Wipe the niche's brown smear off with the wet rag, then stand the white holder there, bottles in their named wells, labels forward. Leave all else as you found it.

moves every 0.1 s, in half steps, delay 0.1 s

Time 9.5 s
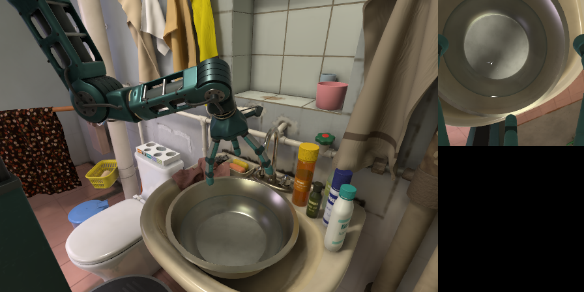C525 R508570372523597499495500400148t500416653i573542653m427542653e431525370

hold
R490502510500494500500t500506500i495497500m505497500
R472506528500486500500t500512500i490494500m510494500
R453512547502478499500t500511500i490494500m510494500
R440514560502470499500t500509500i491495500m509495500
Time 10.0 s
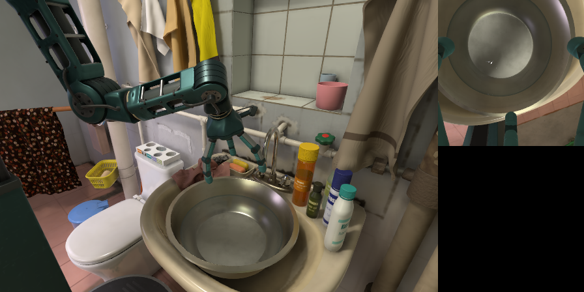C525 R505571376523597500501500400134t500425653i565538653m435538653e429526371

R431516569502466499500t500506500i491495500m509495500
R427518574502464499500t500505500i491495500m509495500
R427518574503464498500t500505500i491495500m509495500
R427518574504462500500t500507500i491495500m509495500
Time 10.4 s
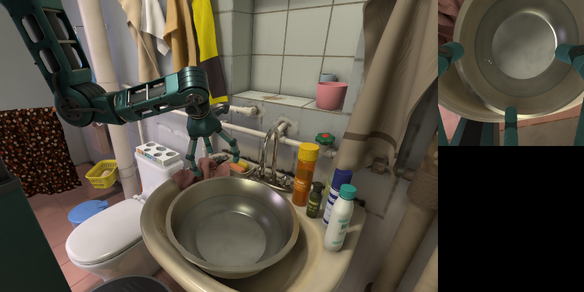C525 R490575391524597507526501403112t500433653i554531653m446531653e418529375

R427518574503462501500t500508500i491495500m509495500
R427518574503464501500t500508500i496498500m504498500
R427518574502464499500t500508500i496498500m504498500
R427518574503462498500t500508500
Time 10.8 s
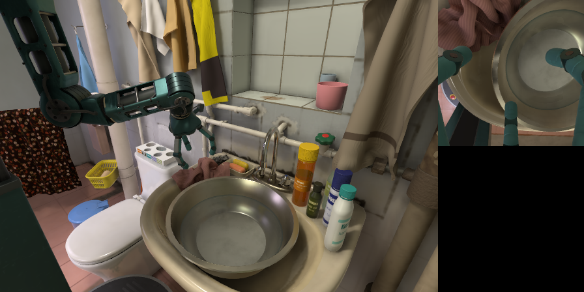C525 R475579407521597515551502414093t500443653i546527653m454527653e407530377

R427518574504462500500t500503500i490494499m510494499
R426518572504464500500t500497500i499499500m501499500
R423518567504464500500t500501500
R418516563504462500500
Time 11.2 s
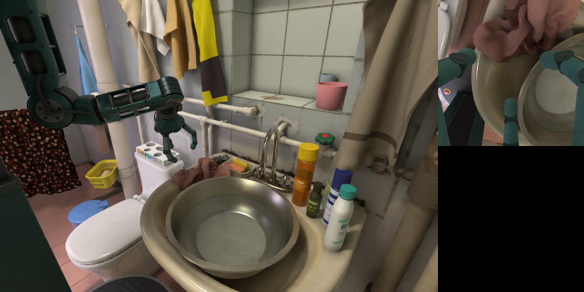C525 R457583424517596522575503433084t500446653i542524653m458524653e399530375

R413514557506462499500
R412512551509464499500
R406512545509464499500
R402510538509464499500
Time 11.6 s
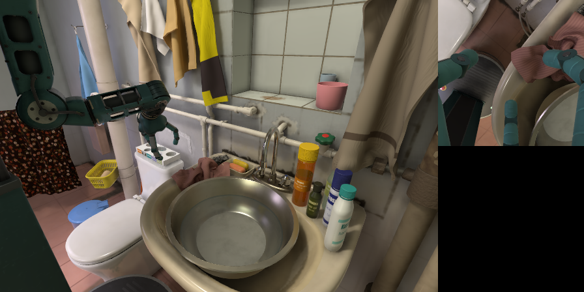C525 R440585435511595530588504453085t500449653i543525653m457525653e396530372

R401508532511464498500
R398508526512466498500
R395506526513466499500
R396506523513464499500
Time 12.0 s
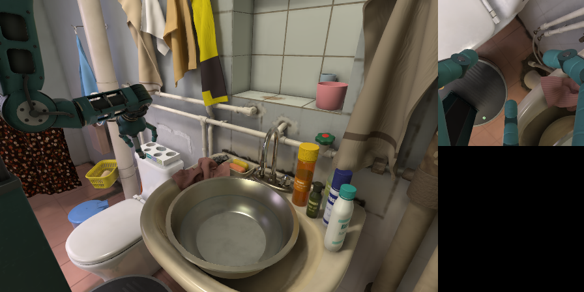C525 R418587442505592538597504477085t500449653i544525653m457525653e392529365

R396506523512464500500
R397506525511466498500
R395506526512466498500
R394506524513464499500
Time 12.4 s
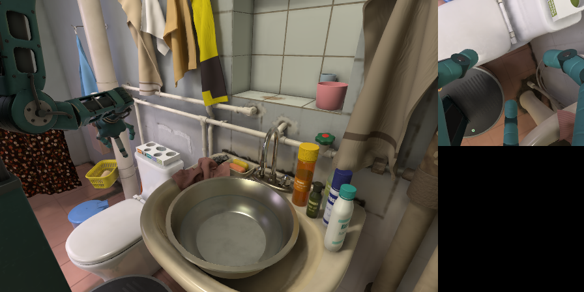C525 R396588447496589545600503503085t500449653i544525653m457525653e395528359

R398506524512466500500
R405506522510468501500
R420506521509474499500
R440504516507480500500
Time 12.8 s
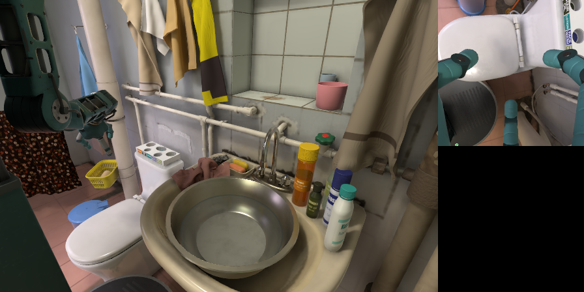C525 R375590451485585550596501527085t500449653i544525653m457525653e402529362

R462500510505486501500
hold
hold
hold
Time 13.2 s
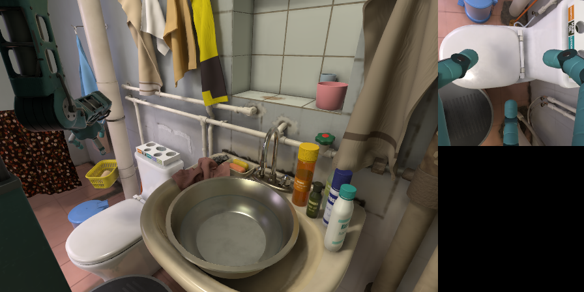C525 R368590453481584551594500535085t500449653i544525653m457525653e403530365

hold
B500500497
B500500490
B500500479
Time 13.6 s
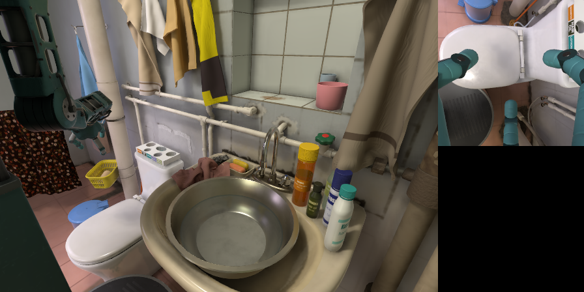C525 R368590453481584551594500534085t500449653i544525653m457525653e403530365

B500500468
B500500458
B500500449
B500500441
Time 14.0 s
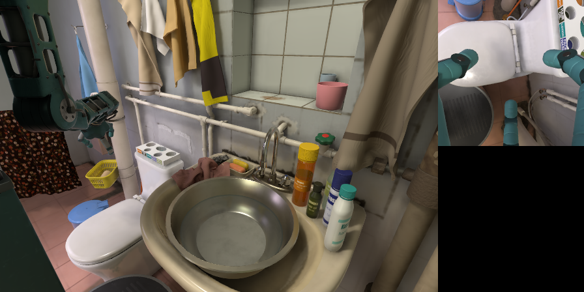C525 R378590455486584553597500525085t500449653i544525653m457525653e403530364

R503500501 B500500434
B500500429
B500500424
B500500420
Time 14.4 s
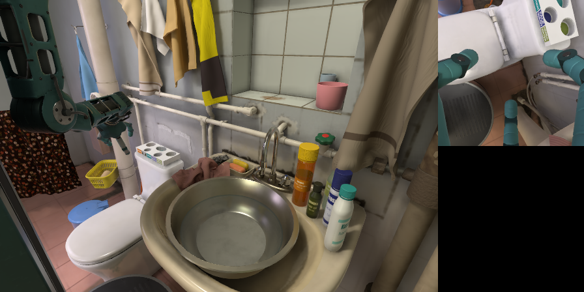C525 R400590456499584555600500502085t500449653i544525653m457525653e404530361

R500500500500502500500 B500500418
B500500418
B500500418
B500500420
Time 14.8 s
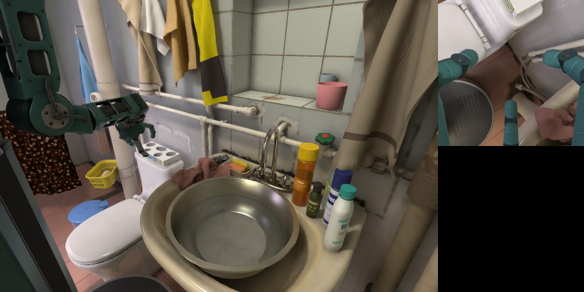C525 R421590452511584554598500480085t500449653i544525653m457525653e404530359

B500500424
B500500430
B500500436
B500500442
